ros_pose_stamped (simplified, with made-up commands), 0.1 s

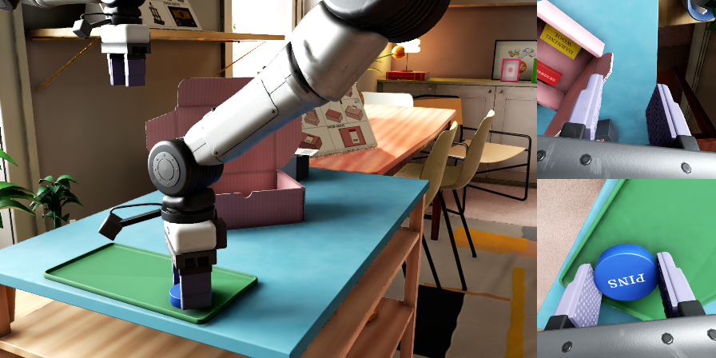R -76 -204 21, 0 0 -100, 86 51 0, 55. L 276 47 277, 0 0 -100, 53 85 0, 45. Base. Camera -698 -441 341, 95 20 -25, 20 -98 0
right_pose: {position: {x: -0.0760, y: -0.2043, z: 0.0213}, orientation: {x: 0.496, y: 0.869, z: 0.000, w: 0.000}}
right_gripper: {position: 0.0554}
left_pose: {position: {x: 0.2764, y: 0.0467, z: 0.2773}, orientation: {x: -0.273, y: -0.962, z: -0.001, w: 0.002}}
left_gripper: {position: 0.0446}
base: {forward: 0.0000, left: 0.0000, turn_left: 0.000}

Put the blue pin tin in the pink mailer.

right_pose: {position: {x: -0.0760, y: -0.2043, z: 0.0273}, orientation: {x: 0.496, y: 0.869, z: 0.000, w: 0.000}}
right_gripper: {position: 0.0515}
left_pose: {position: {x: 0.2765, y: 0.0468, z: 0.2775}, orientation: {x: -0.273, y: -0.962, z: -0.001, w: 0.002}}
left_gripper: {position: 0.0450}
